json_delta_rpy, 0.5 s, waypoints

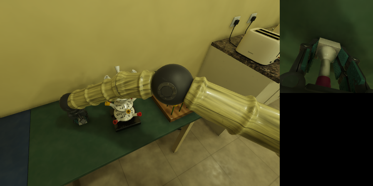R 1040 -78 -8, 23 -14 -96, 51 86 0, 46. Base. Camera 506 109 706, 38 -58 -72, -82 -57 3

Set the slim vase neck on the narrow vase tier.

{"arm": {"position": {"x": 0.1, "y": -1.2, "z": 20.6}, "grip": 0.32}}
